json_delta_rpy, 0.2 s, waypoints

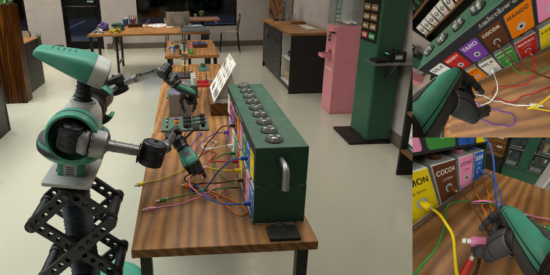R 523 59 50, 48 5 -88, 19 -98 5, 20, tips 15 22 124, 15 70 126, 7 44 75, -10 40 66, -21 39 59. L 471 331 263, 0 0 -100, -98 -18 0, 13, tips 15 -27 124, 15 -67 126, 6 -44 74, -10 -40 66, -21 -39 60. Base. Camera 452 -1653 875, 5 93 -36, 100 -6 -2

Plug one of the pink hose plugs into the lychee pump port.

{"right": {"position": {"x": -1.4, "y": 4.1, "z": 2.4}, "rotation": {"roll": -0.2, "pitch": -0.2, "yaw": 2.0}, "thumb": {"thumb_x": 0.1, "thumb_y": -0.5, "thumb_z": 0.0}, "index": {"index_x": -0.1, "index_y": 0.2, "index_z": 0.0}, "middle": {"middle_x": 0.0, "middle_y": -0.1, "middle_z": 0.0}, "ring": {"ring_x": -1.0, "ring_y": 0.0, "ring_z": 0.0}, "little": {"little_x": 0.3, "little_y": 0.3, "little_z": 0.6}}, "left": {"position": {"x": -0.2, "y": -0.1, "z": -0.2}, "thumb": {"thumb_x": 0.1, "thumb_y": 0.5, "thumb_z": -0.1}, "index": {"index_x": -0.2, "index_y": -0.1, "index_z": -0.3}, "middle": {"middle_x": -0.1, "middle_y": -0.1, "middle_z": 0.0}, "ring": {"ring_x": -0.1, "ring_y": -0.4, "ring_z": -0.1}, "little": {"little_x": 0.1, "little_y": -0.2, "little_z": -0.1}}, "base": {"forward": 0.1, "left": 0.0, "turn_left": 0.0}}
